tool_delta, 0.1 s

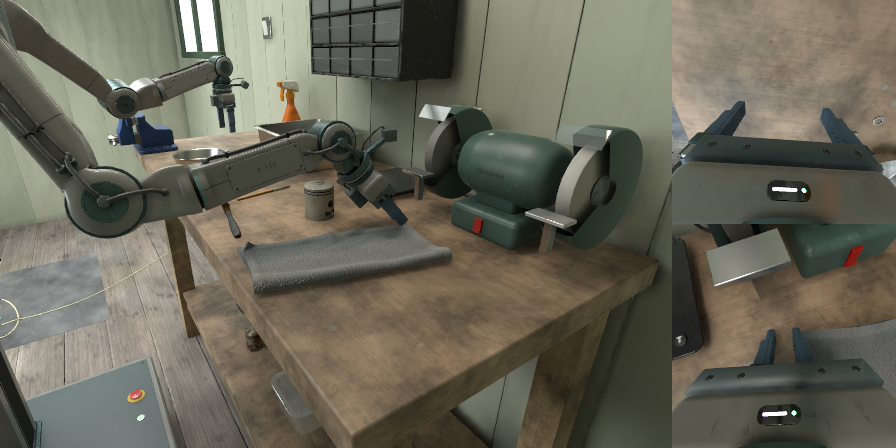R 119 307 743, 62 76 19, 29 0 -96, 24. L -407 260 1511, 0 100 0, 53 0 -85, 110. Camera 327, 0 40 92, 100 1 0

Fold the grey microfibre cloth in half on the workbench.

R500501488501499499499 L501500500
